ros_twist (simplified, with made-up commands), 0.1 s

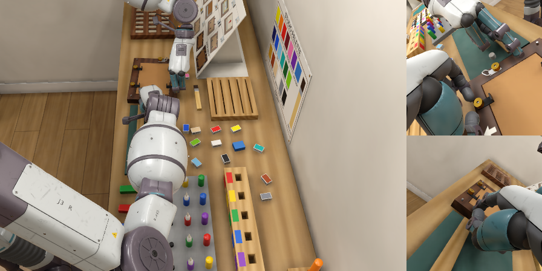R 464 166 11, 2 23 -97, 15 96 23, 0, tips 44 96 117, 41 137 149, 7 50 80. L 586 256 24, 0 -1 -100, 34 94 -1, 8, tips 22 -39 133, 26 -79 135, 9 -55 93. Base. Camera 285 -733 988, 24 60 -76, 94 -34 4

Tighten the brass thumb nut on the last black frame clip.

right_twist: {linear: {x: 0.000, y: 0.000, z: 0.000}, angular: {x: 0.00, y: 0.00, z: 0.00}}
right_gripper: {position: 0.000}
right_thumb: {thumb_x: 0.000, thumb_y: 0.000, thumb_z: 0.000}
right_index: {index_x: 0.000, index_y: 0.000, index_z: 0.000}
right_middle: {middle_x: 0.000, middle_y: 0.000, middle_z: 0.000}
left_twist: {linear: {x: -0.021, y: 0.017, z: 0.006}, angular: {x: 0.00, y: 0.00, z: 0.00}}
left_gripper: {position: 0.009}
left_thumb: {thumb_x: 0.000, thumb_y: 0.000, thumb_z: 0.000}
left_index: {index_x: 0.000, index_y: 0.000, index_z: 0.000}
left_middle: {middle_x: 0.000, middle_y: 0.000, middle_z: 0.000}
cmd_vel: {linear: {x: 0.000, y: 0.000}, angular: {z: 0.00}}
